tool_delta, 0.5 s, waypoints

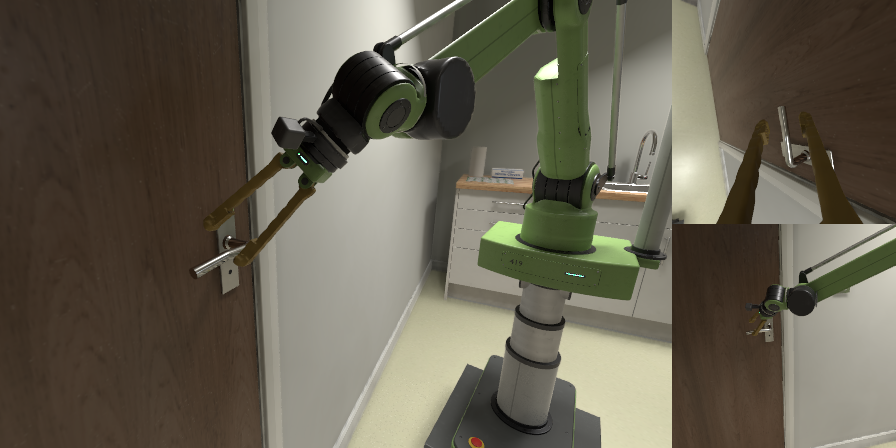R -138 132 411, -71 70 3, -67 -69 26, 46. Camera 1195, 0 26 97, 100 -1 0

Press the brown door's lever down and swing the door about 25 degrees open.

R488501555500499501488
